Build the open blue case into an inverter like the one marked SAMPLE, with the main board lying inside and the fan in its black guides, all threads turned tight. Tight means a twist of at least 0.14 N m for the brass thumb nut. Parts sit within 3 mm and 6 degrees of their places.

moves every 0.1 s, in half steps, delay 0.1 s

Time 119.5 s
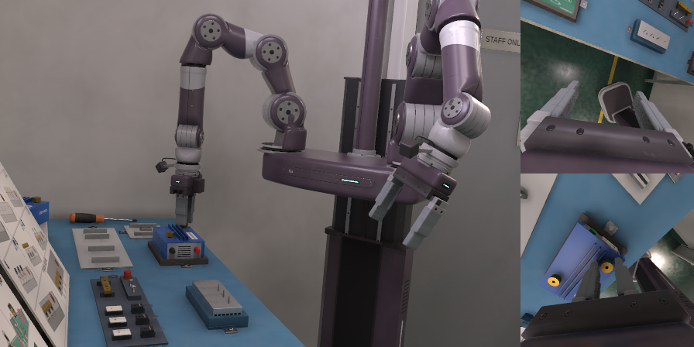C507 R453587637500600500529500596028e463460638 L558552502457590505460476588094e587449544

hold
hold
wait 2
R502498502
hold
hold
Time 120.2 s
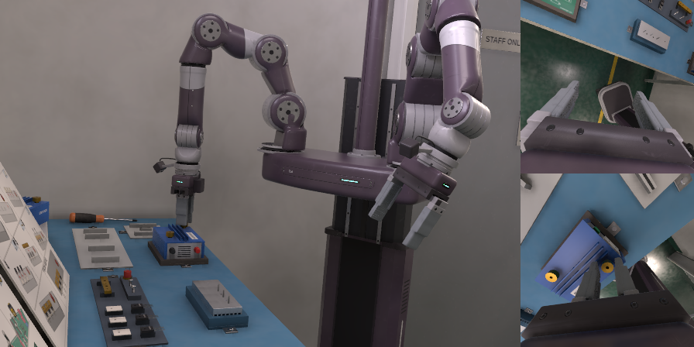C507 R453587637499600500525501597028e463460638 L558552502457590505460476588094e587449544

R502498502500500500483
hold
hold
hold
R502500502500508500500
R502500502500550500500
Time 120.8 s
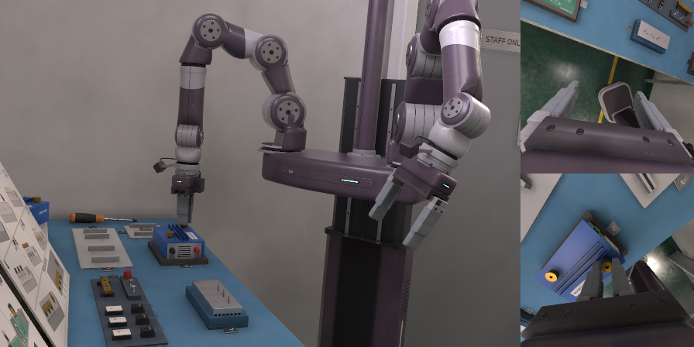C507 R453587637499600500525500597019e463460638 L558552502457590505460476588094e587449544

R502500502500594500500
R502500502500614500500
R502500502498618500500
R502500502498616500500
R502500502500616498500
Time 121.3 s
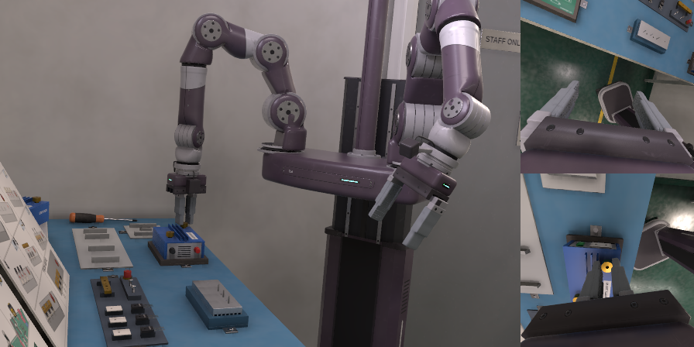C507 R453587637499600500588501547019e463460638 L558552502457590505460476588094e587449544

R502500502500616498500
R502500502500616500500
R502500502498616500500
R502500502498616500500
R502500502500616500500
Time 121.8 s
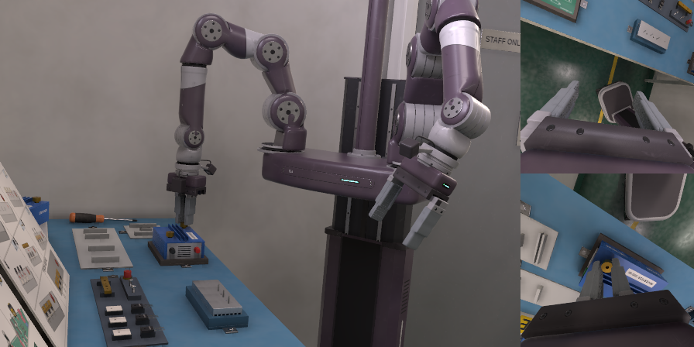C507 R453587637499600500581501441019e463460638 L558552502457590505460475588094e587449544

R502500502500614500500e488500499 Le500500502
R502500502500602500500
R502500502500588498500
R502500502498588500500
R502500502498600500500
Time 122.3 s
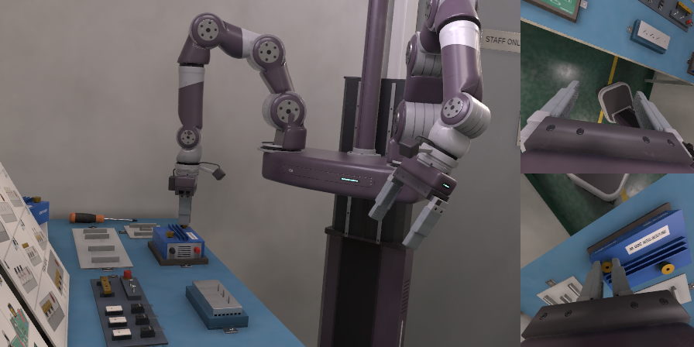C507 R453587637500600500493500400019e461460637 L558552502457590505460476588094e587449545

R502500502498610500500
R502500502500614500500
R502500502500616500500
R502500502498616500500
R502500502498616500500
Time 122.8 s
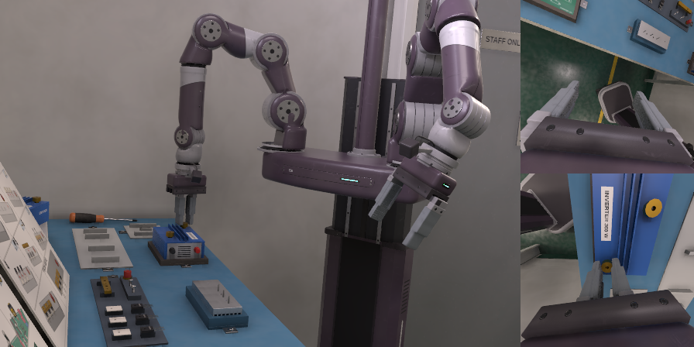C507 R453587637499600500410499457019e463460638 L558552502457590505460476588094e587449545

R502500502498616500500
R502500502500616498500
R502500502500614498500
R502500502500600500500
R502500502500558500500
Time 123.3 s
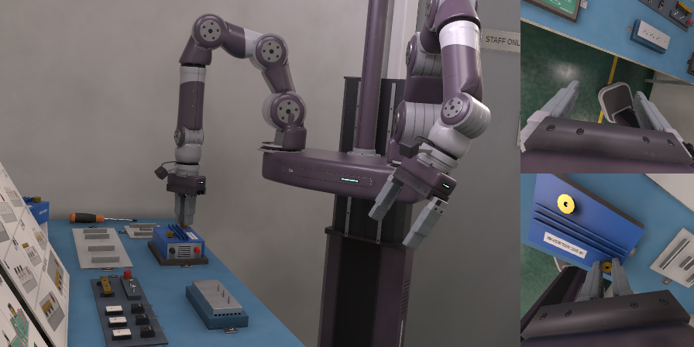C507 R453587637500600500421500562019e463460638 L558552502457590505460476588094e587449545

hold
hold
R502500502500498500510
R502500502500498500509
hold
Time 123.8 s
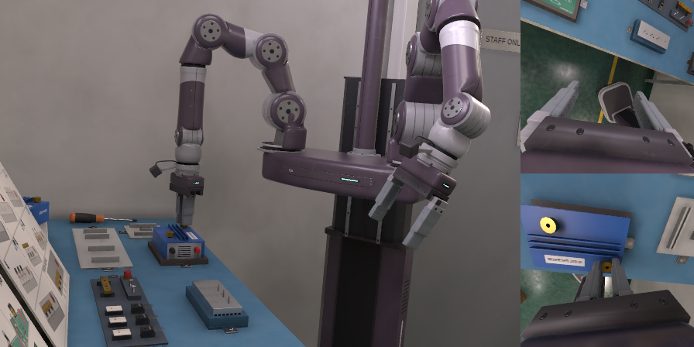C507 R453587637500600500440500580023e463460638 L558552502457590505460476588094e587449545

hold
hold
R500498502500464500500
R502498502500416502500
R502498502500388502500
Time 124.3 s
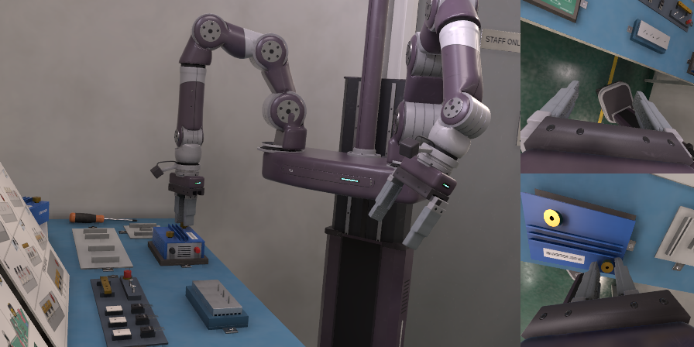C507 R453587637500600500425500566028e463460638 L558552502457590505460476588094e587449545

R502498502500382500500
R502500502500384500500
R500500502500384500500
R500498502500384500500
R502498502502384500500
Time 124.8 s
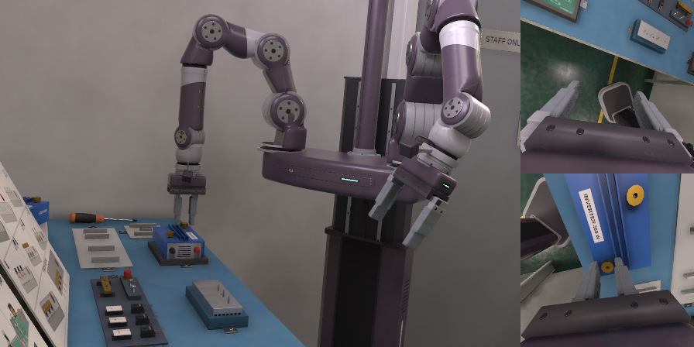C507 R453587637499600499408499461028e464461638 L558552502457590505460476588094e587449545

R502498502502384500500
R500500500500384500500
R500500500500384500500
R502498502500386500500e514502503 Le500500498
R502498502500386500500e524504504 Le500500496
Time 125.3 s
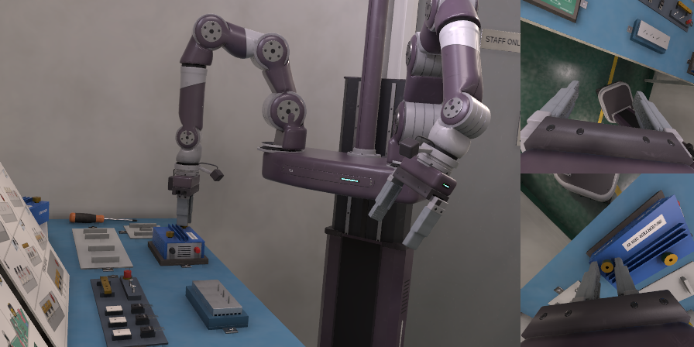C507 R453587637500600500495500400028e463461638 L558552502457590505460476588094e587449545

R502500502500384500500
R502500502500384500500
R500500502500384500500
R500498502500384500500
R500498500500384500500
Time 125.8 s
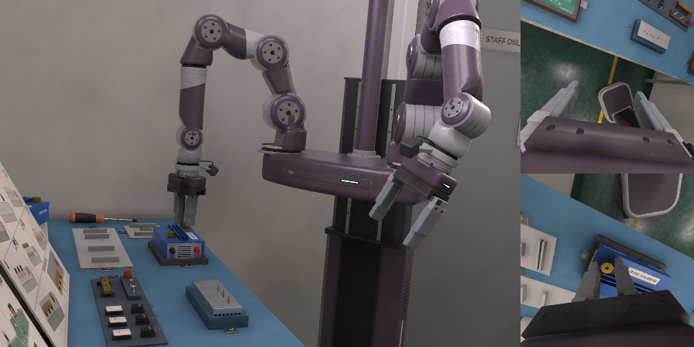C507 R453588637500600500587500452028e463461638 L558552502457590505460476588094e587449544

R500498500500384502500
R502498502500384502500e498500500
R502498502500384500500e498498500
R500498502500384500500e498500500
R500500502500384502500
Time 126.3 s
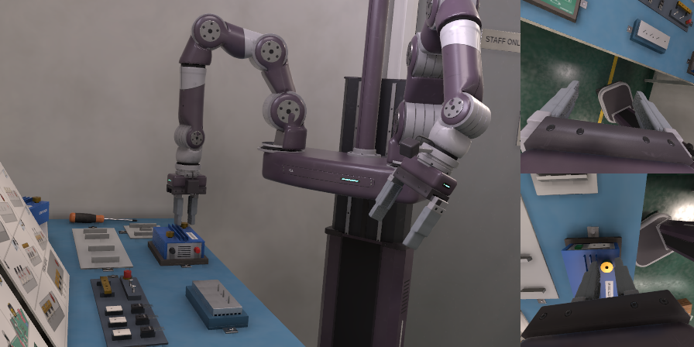C507 R453588637500600500582501557028e462460638 L558552502457590505460475588094e587448544

R502498502500384502500e504500500 Le503504506
R502498502500418500500e500498498
R502498502500468500500e498498498 L502498502
Re500498498
Re500500498
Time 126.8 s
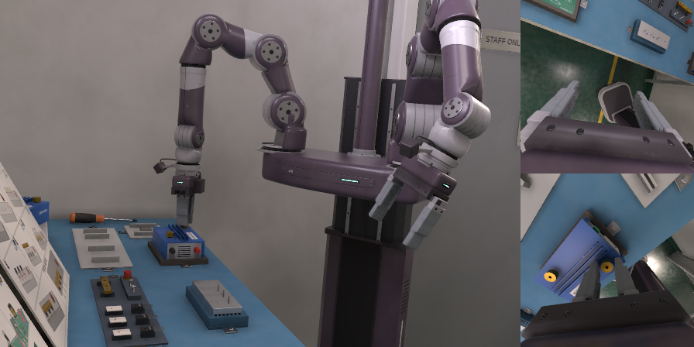C507 R453587637500600499525501597028e463460638 L558552502457590505460476588094e587449544

Re500500498
Re500500498
Re500498498
Re498498498
Re498498498
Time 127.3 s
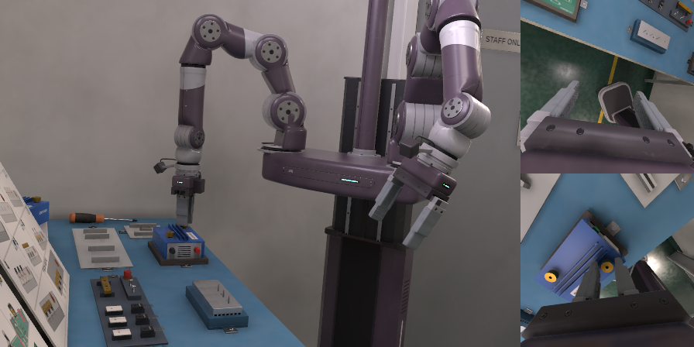C507 R453587637500600499525501597028e463460638 L558552502457590505460476588094e587449544

Re498500500
Re500500500
Re502500500
Re500500498
Re504500500
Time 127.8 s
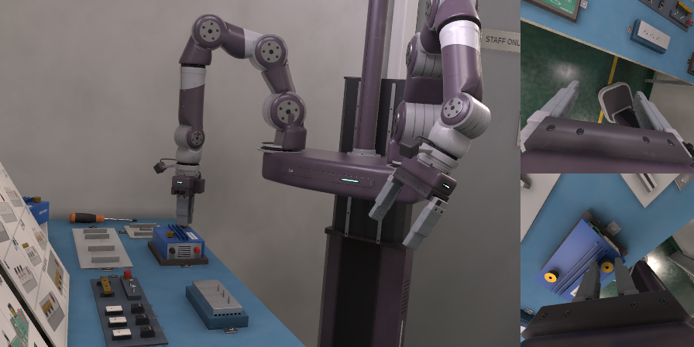C507 R453588637499600499526501597028e462460638 L558552502457590505460476588094e587449544

Re500500500
Re498500500
Re504500500
Re502500500
Re500500500
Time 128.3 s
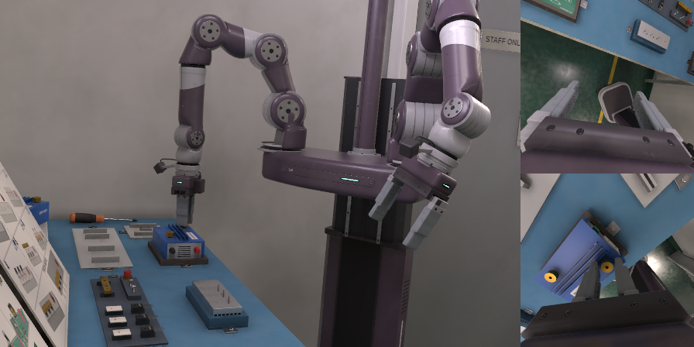C507 R453588637500600499526501597028e462460638 L558552502457590505460476588094e587448544

R500498502e500500500
Re500500500
Re500500500
Re500500500
hold
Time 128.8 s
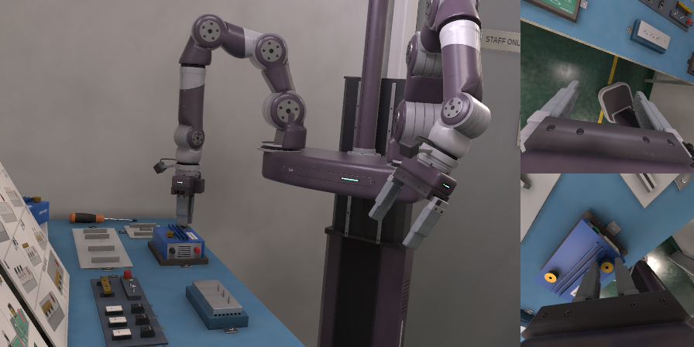C507 R453588637499600499526501597028e462460638 L558552502457590505460476588094e587448544

hold
R502498502500500500483
hold
hold
hold
hold
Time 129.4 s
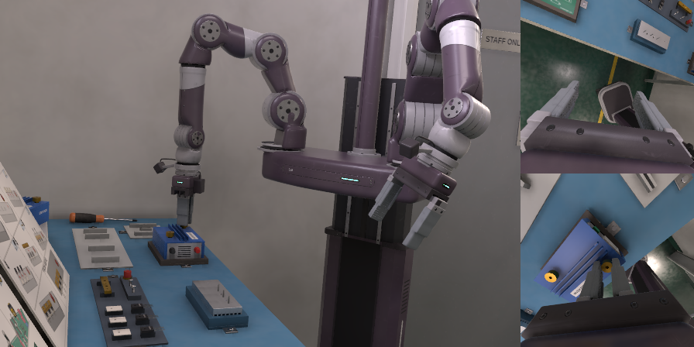C507 R453587637500600499526501597019e462460638 L558552502457590505460476588094e587448544

R500498502500534500500
R500498502500584500500
R500500502500610500500
R502500502500616500500
R502498502500616500500e488498497 Le500500502
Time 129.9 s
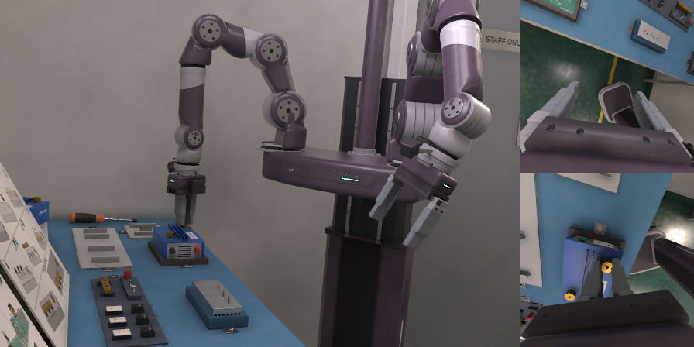C507 R453587637499600500578501562019e462460638 L558552502457590505460475588094e587448544

R502498502498616500500
R502500502500616498500
R502498502498616498500
R502498502498616500500
R502498502498616500500
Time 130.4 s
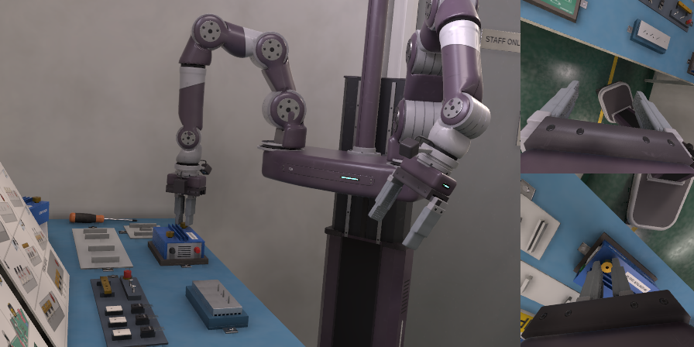C507 R453588637499600500590501457019e463460638 L558552502457590505460476588094e587448544

R502498502500616500500
R502498502500616498500e494500501
R502498502498616498500e500502502
R502498502498616500500e504502502
R502498502500616500500e502502502
